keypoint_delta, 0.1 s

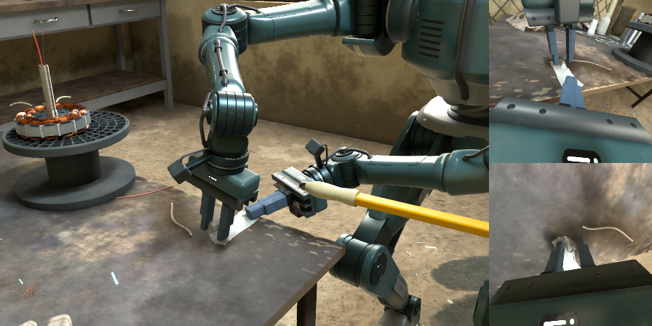R -58 415 727, -17 98 13, -78 -22 59, 26. L 7 419 788, -88 18 -45, -45 1 89, 0. Camera 432, -1 38 92, 100 2 0

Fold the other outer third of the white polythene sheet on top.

R511504493480498513491495503 L500501500498502504503502496
